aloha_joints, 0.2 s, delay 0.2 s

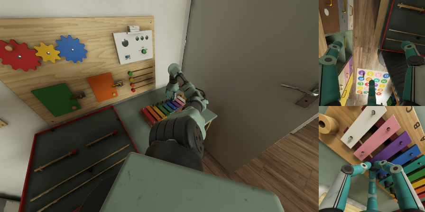R joints -32 61 66 70 106 -136 -66, 133 -772 64, 0 0 -100, 37 93 0, 9, tips 0 -11 145, 12 7 146, -10 7 146. L joints 113 19 -103 69 -105 113 -79, 577 117 291, 0 0 -100, 0 -100 0, 142, tips 0 82 147, 71 -41 147, -71 -41 147. Torso joints 247. Base. Head -75 41. Camera 46 -84 590, 20 -72 -66, -96 -27 0
[1.972, 0.332, -1.805, 1.213, -1.833, 1.974, -1.374, 1.00, 0.000, 0.082, 0.147, 0.071, -0.041, 0.147, -0.071, -0.041, 0.147, -0.564, 1.069, 1.155, 1.216, 1.856, -2.367, -1.154, 0.06, 0.000, -0.011, 0.145, 0.012, 0.007, 0.146, -0.010, 0.007, 0.146, 0.247, 0.000, 0.000, 0.000, -1.301, 0.723]

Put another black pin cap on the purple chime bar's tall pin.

[1.972, 0.332, -1.805, 1.213, -1.833, 1.974, -1.374, 1.00, 0.000, 0.082, 0.147, 0.071, -0.041, 0.147, -0.071, -0.041, 0.147, -0.565, 1.068, 1.155, 1.217, 1.857, -2.368, -1.152, 0.10, 0.000, -0.014, 0.146, 0.015, 0.008, 0.146, -0.014, 0.009, 0.146, 0.247, 0.000, 0.000, 0.000, -1.299, 0.724]
